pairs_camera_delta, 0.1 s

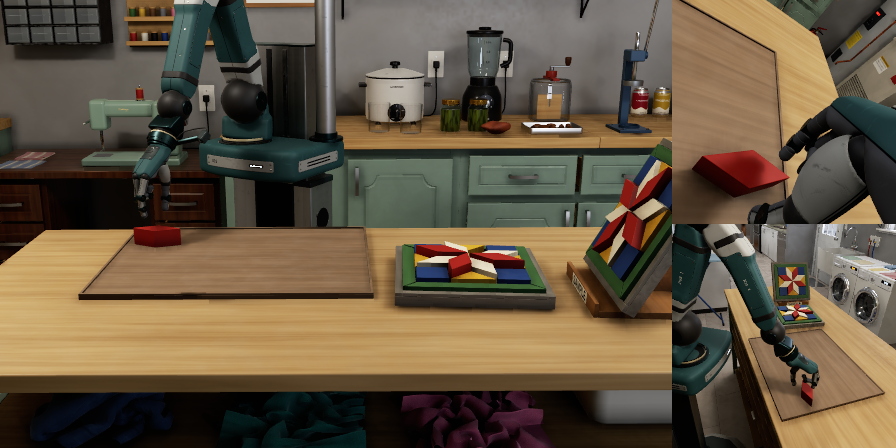R -396 -34 1674, 4 97 26, -49 24 -84, 33, tips 14 14 125, 15 79 126, 6 43 74. Base. Camera 506, -1 -96 -27

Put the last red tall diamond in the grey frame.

position x=-1 y=+1 z=-1 rotation rx=+0.0 ry=-0.3 rz=+0.2 grip=+1 thumb thumb_x=+0 thumb_y=+0 thumb_z=+0 index index_x=+0 index_y=+1 index_z=+0 middle middle_x=+0 middle_y=+0 middle_z=+0 | base forward=+0 left=+0 turn_left=+0.0
